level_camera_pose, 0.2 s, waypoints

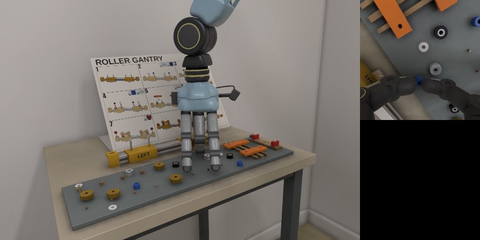R 39 246 630, 0 100 0, -4 0 -100, 6, tips 0 -17 158, 30 119 162, 0 12 160, -30 117 163. Camera 272, -1 26 97, 100 5 0
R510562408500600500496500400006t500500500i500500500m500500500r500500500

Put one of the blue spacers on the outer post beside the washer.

R510555412500600500495500400000t500502499i500496503m500498498r500494504
